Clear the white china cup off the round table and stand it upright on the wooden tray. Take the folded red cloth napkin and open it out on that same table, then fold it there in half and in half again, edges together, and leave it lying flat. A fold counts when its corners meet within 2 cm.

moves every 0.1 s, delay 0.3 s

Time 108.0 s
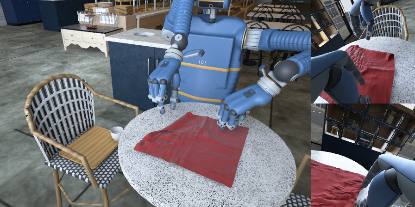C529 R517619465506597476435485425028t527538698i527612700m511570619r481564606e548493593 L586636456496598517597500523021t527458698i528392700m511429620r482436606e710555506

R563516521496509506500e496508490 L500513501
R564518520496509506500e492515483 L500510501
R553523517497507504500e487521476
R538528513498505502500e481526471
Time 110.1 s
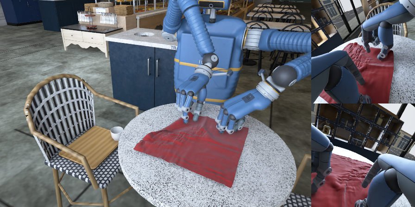C529 R546639474493595470426474437027t527538698i527612700m511570619r481564606e536505581 L586641456497598517597499523021t527458699i528392700m511429620r482436606e709556505

R488499513t499498500e477504497
R488500513e476504497
R488499513e475505498
R487500513e475505498
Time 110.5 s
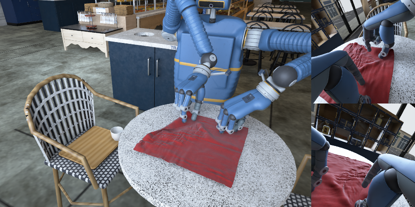C529 R544639476492595470427474437027t527538698i527612700m511570619r481564606e533504581 L586641455496598517597500523021t526458698i528392700m511429620r482436606e710557505

R487500513e474506498
R488500512e475506498
R490500510t499500500e478506497
R493500507e485506497 Li500500499
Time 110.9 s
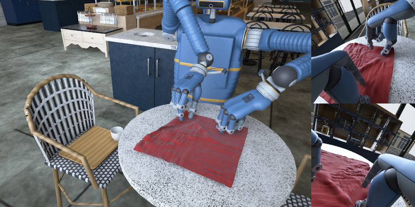C529 R540639479492595469427474437028t527537698i527612700m511570619r481564606e525504582 L586642455496598517597500523021t526458698i528392700m511429620r482436606e710557505

hold
R498499503
Li500499501
hold
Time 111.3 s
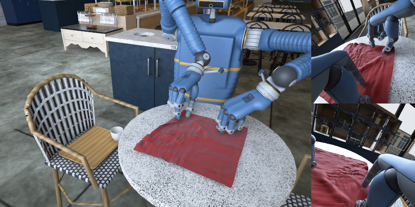C529 R537639482493595469427474437028t527538698i527612700m511570619r481564606e518505582 L586642455497598517597499523021t526458698i528393699m511429620r482436606e710557505

Rt498499501
Lt498500500
R498499502 Li499499500
R495499504t498499500
R492499507 Lt499500500
R489499509
